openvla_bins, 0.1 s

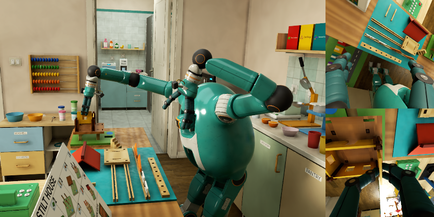R -438 22 1643, -24 97 7, 21 13 -97, 0, tips 0 -7 145, 12 9 146, -12 9 146. L 49 25 1122, -40 87 29, -51 -47 72, 126, tips 0 75 145, 12 -73 147, -12 -73 147. Base. Camera 578, 3 -98 -21

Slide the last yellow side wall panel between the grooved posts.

128 136 130 128 128 128 0 128 128 128 128 128 128 128 128 128 128 128 128 128 128 128 255 128 128 128 128 128 128 128 128 128 128 128 128
